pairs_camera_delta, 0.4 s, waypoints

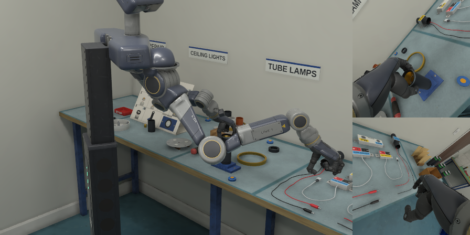R 518 200 1515, 0 95 32, 100 2 -8, 34, tips 15 13 111, 15 81 112, 7 43 74, -10 40 66, -21 39 59. L 229 102 1991, 1 95 33, -89 15 -43, 41, tips 15 -20 124, 24 -76 125, 6 -77 125, -10 -40 64, -21 -39 58. Base. Camera 858, 0 -95 -31

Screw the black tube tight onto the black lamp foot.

R: position x=+1 y=+1 z=+0 rotation rx=+0.0 ry=-0.5 rz=-0.2 grip=-1 thumb thumb_x=+0 thumb_y=+0 thumb_z=+0 index index_x=+0 index_y=+0 index_z=+0 middle middle_x=+0 middle_y=+0 middle_z=+0 ring ring_x=+0 ring_y=+0 ring_z=-1 little little_x=+0 little_y=+0 little_z=+0 | L: position x=+1 y=+1 z=+0 rotation rx=+0.6 ry=+24.3 rz=+8.0 grip=-15 thumb thumb_x=+2 thumb_y=-17 thumb_z=-4 index index_x=-1 index_y=+11 index_z=-2 middle middle_x=+0 middle_y=+10 middle_z=-2 ring ring_x=+0 ring_y=+0 ring_z=-5 little little_x=+1 little_y=+0 little_z=-4 | base forward=+0 left=+0 turn_left=+0.0
